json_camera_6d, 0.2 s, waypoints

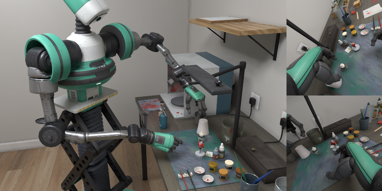R 140 213 1166, 45 28 85, 86 12 -49, 39, tips 15 10 125, 15 84 125, 6 44 74, -10 40 66, -22 39 60. L 258 88 1250, 4 94 34, -71 -22 67, 45, tips 15 -17 124, 24 -77 125, 6 -77 125, -10 -40 66, -21 -39 59. Camera 708, -4 -93 -37
{"right": {"position": [0.140, 0.213, 1.166], "rotation": [0.238, -0.952, 0.190, 0.863, 0.117, -0.492], "gripper": 0.039, "thumb": [0.015, 0.010, 0.125], "index": [0.015, 0.084, 0.125], "middle": [0.006, 0.044, 0.074], "ring": [-0.010, 0.040, 0.066], "little": [-0.022, 0.039, 0.060]}, "left": {"position": [0.258, 0.088, 1.250], "rotation": [-0.704, 0.266, -0.658, -0.709, -0.216, 0.671], "gripper": 0.045, "thumb": [0.015, -0.017, 0.124], "index": [0.024, -0.077, 0.125], "middle": [0.006, -0.077, 0.125], "ring": [-0.010, -0.040, 0.066], "little": [-0.021, -0.039, 0.059]}}

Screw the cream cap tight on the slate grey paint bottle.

{"done": true}
